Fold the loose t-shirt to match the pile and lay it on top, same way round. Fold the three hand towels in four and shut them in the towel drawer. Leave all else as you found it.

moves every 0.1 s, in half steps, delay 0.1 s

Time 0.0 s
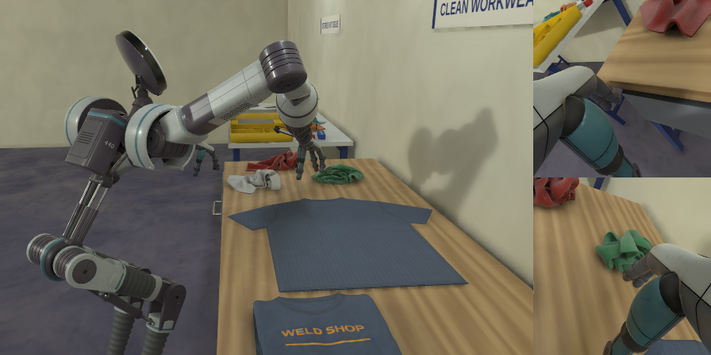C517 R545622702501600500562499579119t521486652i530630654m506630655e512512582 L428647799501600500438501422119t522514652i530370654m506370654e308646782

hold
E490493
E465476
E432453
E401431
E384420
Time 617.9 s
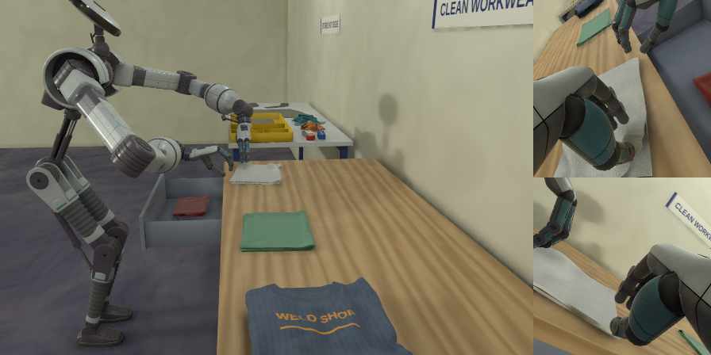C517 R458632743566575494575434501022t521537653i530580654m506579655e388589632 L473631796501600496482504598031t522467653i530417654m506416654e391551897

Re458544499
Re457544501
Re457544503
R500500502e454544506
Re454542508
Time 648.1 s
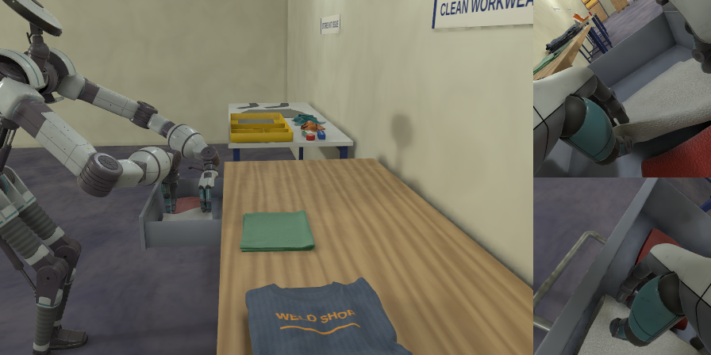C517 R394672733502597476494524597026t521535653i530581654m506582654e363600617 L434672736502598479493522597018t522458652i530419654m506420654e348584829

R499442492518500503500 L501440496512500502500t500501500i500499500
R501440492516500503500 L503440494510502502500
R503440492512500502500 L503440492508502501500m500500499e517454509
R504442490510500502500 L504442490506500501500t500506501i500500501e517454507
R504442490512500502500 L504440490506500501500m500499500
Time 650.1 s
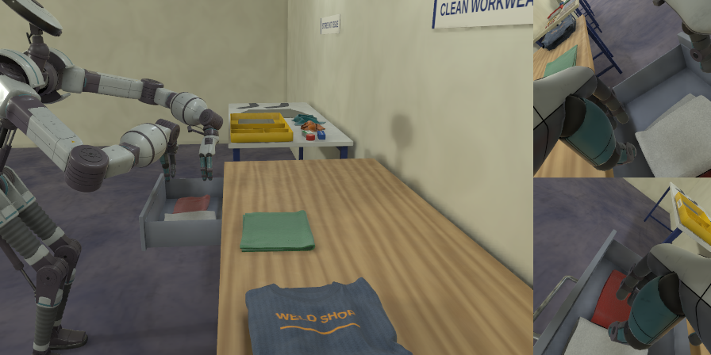C517 R397632728500600503494497600040t521528653i530589654m506589654e361589596 L438632730500600496494504600037t522470654i530413655m506413655e358556833

R551454474500502500500i500504500 L554454471502502500500e538478456
R560464472500504500500 L562462468500502500500e542482444
R568478471 L569478465500502500500e544492435
R572488470500504500500 L571488466500504500500e543500426
R574496470 L573496466e542504420
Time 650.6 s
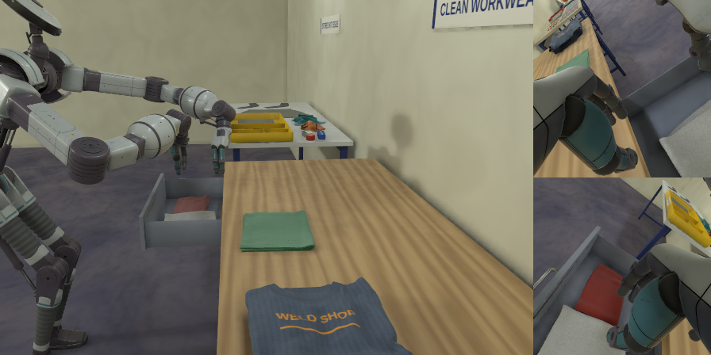C517 R412623721500600504496496600052t521522653i530594654m506594654e364582595 L453623723500600496496504600051t521478654i530406655m506406655e368552820

R574494470500504500500 L575494466500502498500e541502416
R572496470 L573494464500502498500e540500410
R572496470 L571496466500502498500
R570494472498502498500 L571496466502502498500
R565496475498504498500 L566498469502502498500
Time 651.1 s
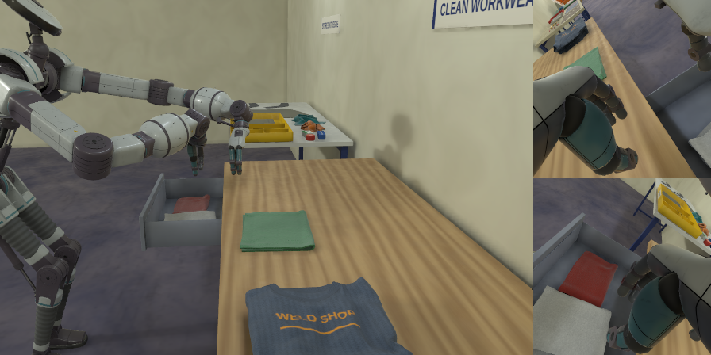C517 R431622713499600504498496600052t521522653i530594654m506594654e367579597 L471621714499600495499505600052t521478654i530406655m506406655e378553797

R552496479 L553498475502502498500
R537498484500502500500 L538498482
R519498493 L522498492
hold
L500500502500500498500
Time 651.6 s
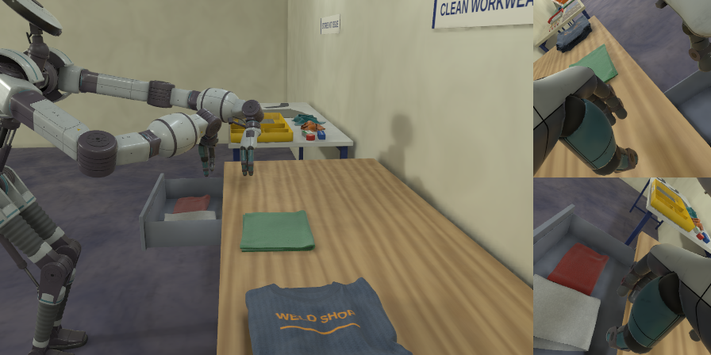C517 R441621709499600504500496600052t521522653i530594654m506594654e369578599 L482621709499600496500504600052t521478654i530406655m506406655e384552775

hold
hold
hold
B501498500
B502495500
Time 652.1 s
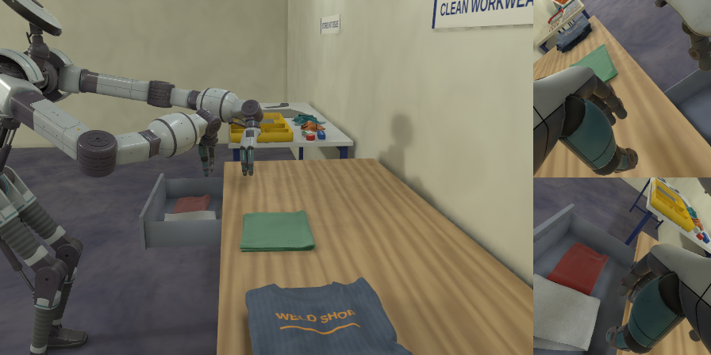C517 R441621709500600504500496600052t521522653i530594654m506594654e369578599 L482621709500600496500504600052t521478654i530406655m506406655e383552776

B503491500
L502502498 B504488499
B506484499
B507481499
B508478500
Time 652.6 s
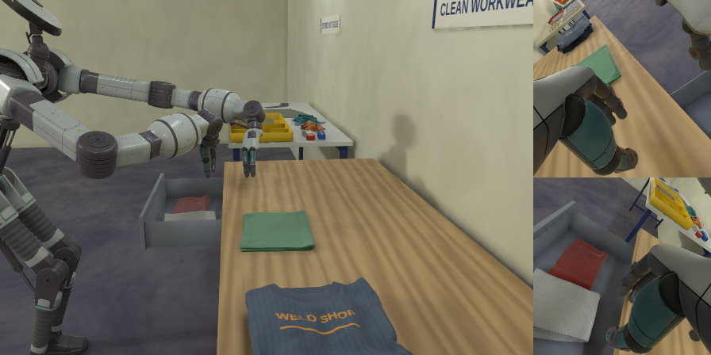C517 R443621703500600503501497600052t521522653i530594654m506594654e371578595 L484621703500600496500504600052t521478654i530406655m506406655e386552770

B509476500
B511473499
R500500498 B512470499
B512467499
B513465499
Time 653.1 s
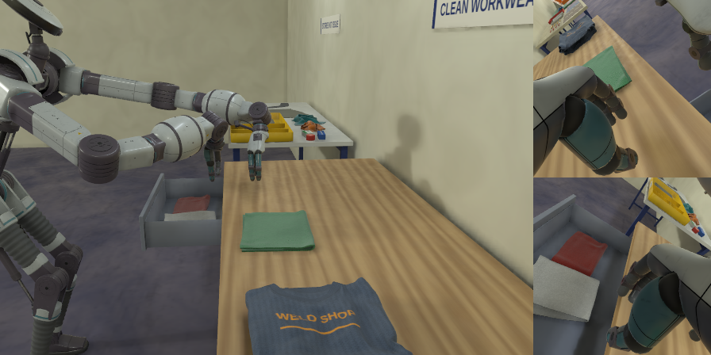C517 R450621689500600503501497600052t521522653i530594654m506594654e377578582 L491621689500600496501504600052t521478654i530406655m506406655e392552757

B514464499
B514462499
B514461499
B515460499
B516459499
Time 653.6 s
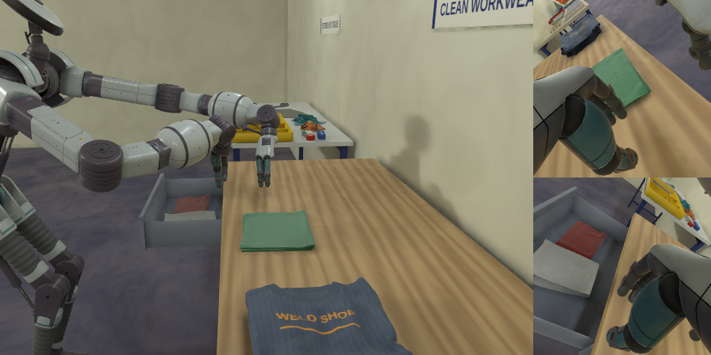C517 R458621670500600504501496600052t521522653i530594654m506594654e384578562 L499621669500600496501504600052t521478654i530406655m506406655e400552738

B516459499
B515459499
B515459499
B515459499
B515460499
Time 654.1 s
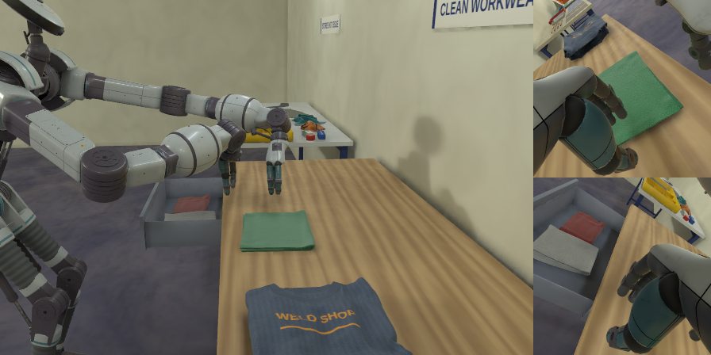C517 R467621648500600504502496600052t521522653i530594654m506594654e393578541 L508621648500600496501504600052t521478654i530406655m506406655e410552717

B514461498
B514463499
B514464499
B513466499
B512468499
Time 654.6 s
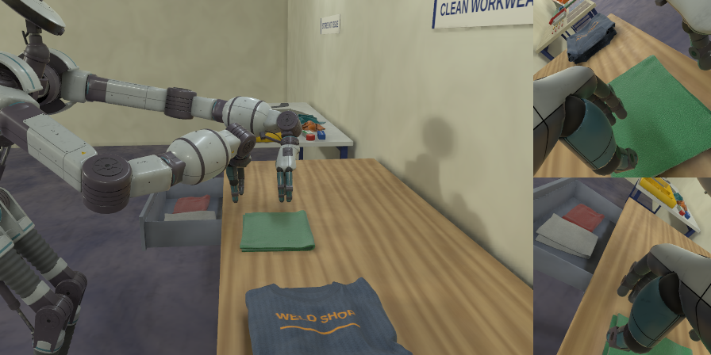C517 R476621628500600504502496600052t521522653i530594654m506594654e402578522 L517621627500600496502504600052t521478654i530406655m506406655e419552697

B511471499
B510474499
B508477499
B507480500
B507482500
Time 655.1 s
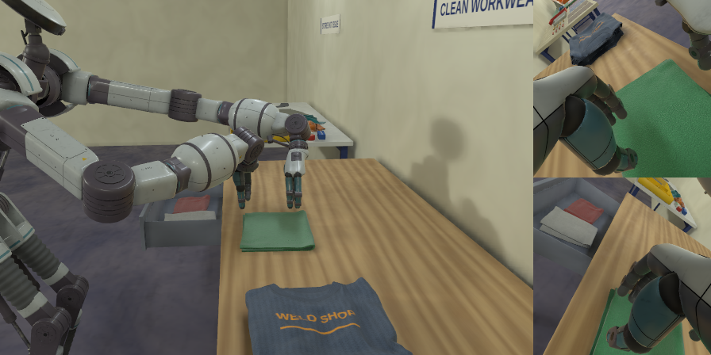C517 R482621614500600504502496600052t521522653i530594654m506594654e407578507 L523621613500600496502504600052t521478654i530406655m506406655e425552682

B506485500
B504489499
B502493499
hold
hold
